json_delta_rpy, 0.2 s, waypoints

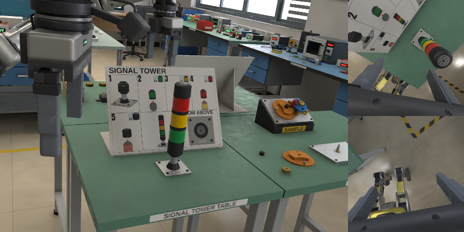R 366 -244 360, 0 0 -100, 0 -100 0, 110. L 498 365 338, 0 0 -100, 69 -73 0, 83. Base. Camera 467 -657 539, 8 93 -35, 99 -5 11

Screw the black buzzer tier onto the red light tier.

{"right": {"position": {"x": 0.4, "y": -0.4, "z": 0.5}}, "left": {"position": {"x": -7.7, "y": 6.4, "z": 0.0}, "rotation": {"roll": -0.1, "pitch": 0.3, "yaw": 0.2}}, "base": {"forward": 0.0, "left": -0.1, "turn_left": 0.0}}
